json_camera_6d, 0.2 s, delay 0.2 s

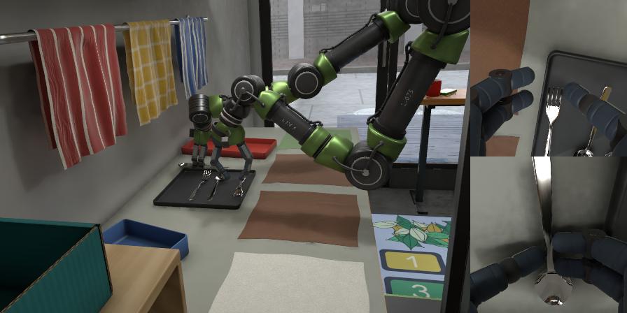R -124 30 1465, -9 93 36, -16 34 -93, 6, tips 0 -11 130, 12 11 131, -12 11 131. L -2 48 1113, 15 94 31, -98 9 20, 26, tips 0 22 145, 12 -21 146, -12 -21 146. Base. Camera 515, -6 -94 -33
{"right": {"position": [-0.124, 0.030, 1.465], "rotation": [0.983, 0.144, -0.114, -0.157, 0.341, -0.927], "gripper": 0.006, "thumb": [0.000, -0.011, 0.130], "index": [0.012, 0.011, 0.131], "middle": [-0.012, 0.011, 0.131]}, "left": {"position": [-0.002, 0.048, 1.113], "rotation": [-0.159, 0.328, -0.931, -0.976, 0.090, 0.198], "gripper": 0.026, "thumb": [0.000, 0.022, 0.145], "index": [0.012, -0.021, 0.146], "middle": [-0.012, -0.021, 0.146]}, "base": [0.000, 0.000, 0.000]}

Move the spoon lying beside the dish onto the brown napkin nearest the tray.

{"right": {"position": [-0.124, 0.030, 1.465], "rotation": [0.983, 0.144, -0.114, -0.157, 0.341, -0.927], "gripper": 0.000, "thumb": [0.000, -0.006, 0.129], "index": [0.012, 0.009, 0.131], "middle": [-0.012, 0.008, 0.131]}, "left": {"position": [-0.002, 0.048, 1.113], "rotation": [-0.159, 0.329, -0.931, -0.976, 0.090, 0.198], "gripper": 0.026, "thumb": [0.000, 0.022, 0.145], "index": [0.012, -0.021, 0.146], "middle": [-0.012, -0.021, 0.146]}, "base": [0.000, 0.000, 0.000]}
